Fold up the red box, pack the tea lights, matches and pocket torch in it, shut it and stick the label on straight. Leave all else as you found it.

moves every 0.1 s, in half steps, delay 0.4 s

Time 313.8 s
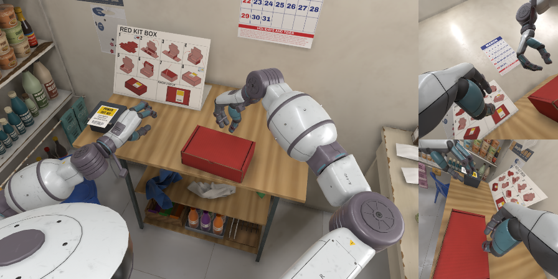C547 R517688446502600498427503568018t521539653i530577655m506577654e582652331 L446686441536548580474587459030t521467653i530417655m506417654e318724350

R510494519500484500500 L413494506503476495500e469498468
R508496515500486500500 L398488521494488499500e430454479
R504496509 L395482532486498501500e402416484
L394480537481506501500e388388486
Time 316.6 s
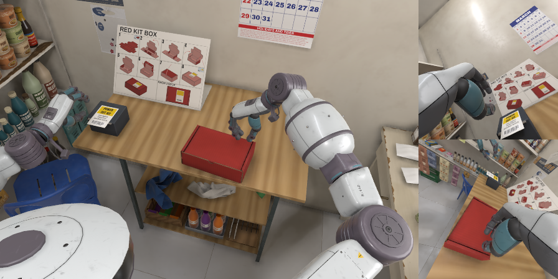C547 R534693431507600498410508544018t521539653i530577655m506577654e590657320 L392679452522558579485582444030t521467653i530417655m506417654e283689328

hold
R500500500m500501500
hold
L500500500
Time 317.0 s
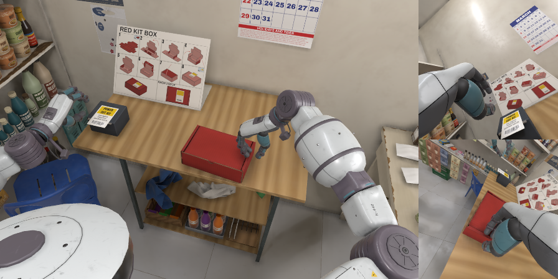C547 R539702424509599496409510540018t521539653i530577655m506577654e594660314 L391679452522558579485582444030t521467653i530417655m506417654e283689328

hold
R500504500
R500508500
R500514500
R500520500
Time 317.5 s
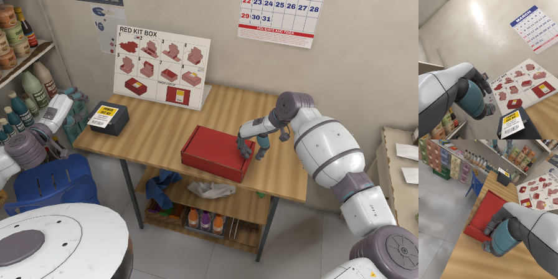C547 R539702424509599496409510541018t521538653i530577654m506577654e594660314 L391679452522558579485582444030t521467653i530417655m506417654e283689328

R503522499m500501501
R503524499
R503526499i500503501
R504528500m500503502
R505528498i500504502m500504502
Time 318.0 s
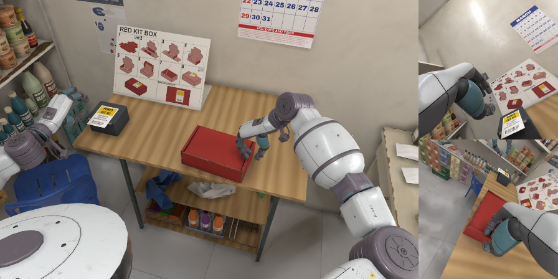C547 R538702424509600497409509541016t521538653i530575654m506575653e594661314 L391679452522558579485582444030t521467653i530417655m506417654e283689328

R505528498i500505502m500505502
Ri500506502m500505503
Ri500506502m500506503
Ri500507502
